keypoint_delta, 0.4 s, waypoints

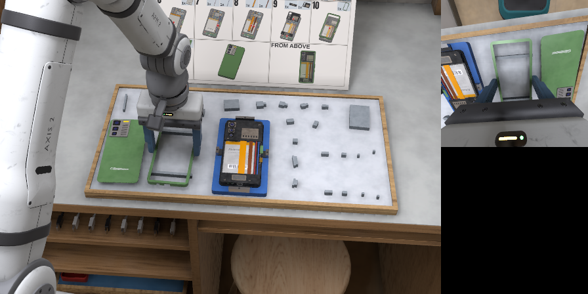R -97 874 842, 0 100 0, -99 0 11, 75. Base. Camera 912, -1 72 69, 100 1 0

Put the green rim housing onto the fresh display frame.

R510485500489501500509500497 B499500500
